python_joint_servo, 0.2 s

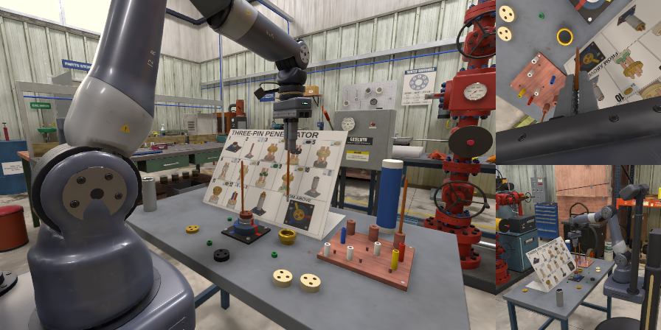R joints 8 26 76 0 78 19, 512 -65 258, 0 -1 -100, 45 89 0, 5. Torso joints 421. Base. Camera -39 -364 319, 76 62 -18, 63 -78 -1
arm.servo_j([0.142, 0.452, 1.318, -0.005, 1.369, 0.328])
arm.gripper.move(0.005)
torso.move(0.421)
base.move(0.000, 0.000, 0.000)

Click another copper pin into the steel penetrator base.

arm.servo_j([0.049, 0.397, 1.423, 0.003, 1.324, 0.516])
arm.gripper.move(0.000)
